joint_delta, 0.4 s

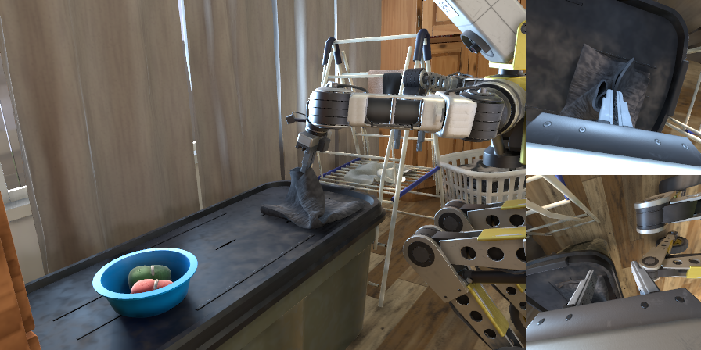R joints 86 45 -75 130 -83 90 -5, 319 -96 606, 0 21 -98, -100 0 0, 61. L joints 99 40 -100 99 79 -74 63, 526 165 575, 34 0 -94, 3 -100 1, 4. Torso joints 7. Camera -188 1173 917, 64 -72 -28, -76 -64 -7

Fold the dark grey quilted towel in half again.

R498500498501497499500500 L542563508487556468407496 T502
